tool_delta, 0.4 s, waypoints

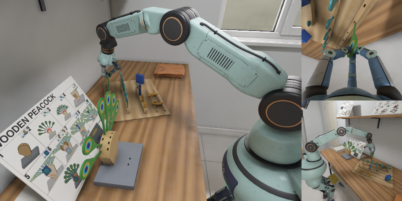R -223 402 906, -17 94 30, -96 -9 -27, 0, tips 0 -10 146, 6 5 145, -4 5 145. Base. Camera 595, 1 52 85, 100 -2 0

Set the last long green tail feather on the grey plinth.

R510486419502498502531t500526482i472482474m528481472 B500500500
